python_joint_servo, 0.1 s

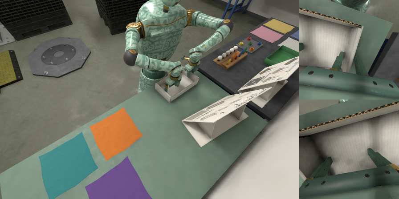R joints 110 31 -110 104 116 -85 87, 497 -124 15, 0 0 -100, -18 98 0, 110. L joints 115 18 -110 106 124 -94 124, 456 72 43, -2 13 -99, -19 97 13, 34. Torso joints 214. Base. Camera 1005 -571 818, -51 26 -82, 45 89 0
right.servo_j([1.919, 0.533, -1.926, 1.819, 2.021, -1.492, 1.517])
right.gripper.move(0.110)
left.servo_j([2.002, 0.322, -1.923, 1.852, 2.170, -1.647, 2.169])
left.gripper.move(0.034)
torso.move(0.214)
base.move(0.000, 0.000, 0.000)

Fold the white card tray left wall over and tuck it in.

right.servo_j([1.902, 0.531, -1.930, 1.811, 2.008, -1.482, 1.510])
left.servo_j([2.002, 0.364, -1.890, 1.874, 2.159, -1.619, 2.143])
left.gripper.move(0.037)
